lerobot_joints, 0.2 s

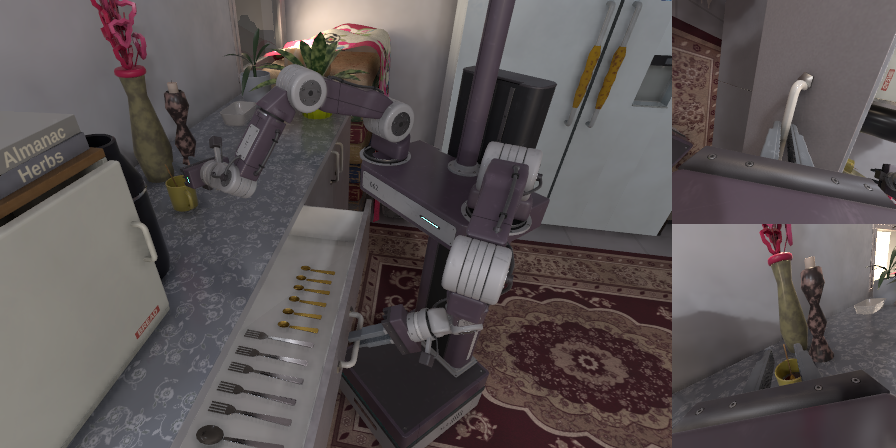R joints 1 59 85 -96 75 144, 556 -444 368, 22 -96 -15, -97 -23 1, 35. L joints 28 92 123 121 75 -125, 367 107 76, 61 -61 -50, 36 -35 86, 13. Torso joints 681. Camera 736 564 819, -46 -68 -57, -83 56 1
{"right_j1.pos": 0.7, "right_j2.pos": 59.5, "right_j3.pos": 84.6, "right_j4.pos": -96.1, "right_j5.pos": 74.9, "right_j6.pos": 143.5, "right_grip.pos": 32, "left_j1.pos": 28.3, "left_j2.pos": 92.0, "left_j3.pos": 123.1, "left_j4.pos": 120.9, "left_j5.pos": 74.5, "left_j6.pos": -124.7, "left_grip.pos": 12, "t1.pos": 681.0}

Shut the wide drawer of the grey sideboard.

{"right_j1.pos": 0.6, "right_j2.pos": 59.7, "right_j3.pos": 84.3, "right_j4.pos": -96.0, "right_j5.pos": 75.0, "right_j6.pos": 143.3, "right_grip.pos": 33, "left_j1.pos": 14.6, "left_j2.pos": 90.2, "left_j3.pos": 119.4, "left_j4.pos": 129.6, "left_j5.pos": 77.3, "left_j6.pos": -115.9, "left_grip.pos": 0, "t1.pos": 680.7}
